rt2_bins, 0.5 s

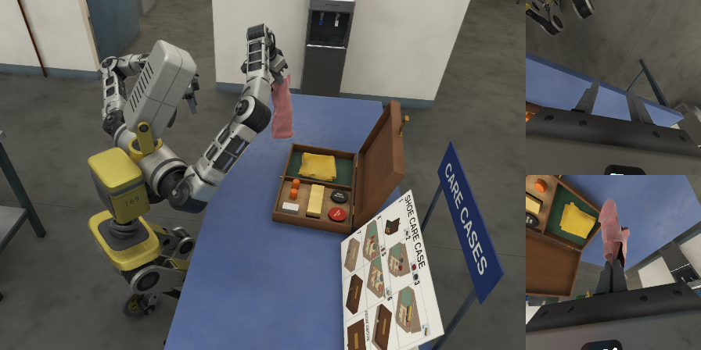R 539 -55 355, 48 0 -88, -1 100 0, 2. L 364 245 163, 16 -11 -98, 57 82 0, 50. Base. Camera -336 -977 1037, 50 56 -66, 77 -64 3

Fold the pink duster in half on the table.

0 128 127 128 129 128 126 255 129 127 128 128 128 128 139 128 128 106
